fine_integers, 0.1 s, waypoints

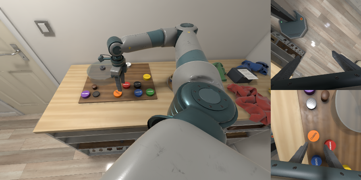R 468 -362 93, -1 0 -100, 47 -88 0, 62. L 379 423 272, 0 0 -100, 0 100 0, 128. Base. Head -51 49. Camera 104 -60 578, 42 -51 -75, -77 -64 0
46766,-36180,9339,30461,7683,-116,6238,37910,42302,27218,20,-31396,-2,12800,0,0,0,-8815,8483

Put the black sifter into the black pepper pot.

53903,-29394,8064,30612,7240,-20,6238,37846,42269,27245,18,-31408,13,12800,-64,-5,-3,-8809,8482
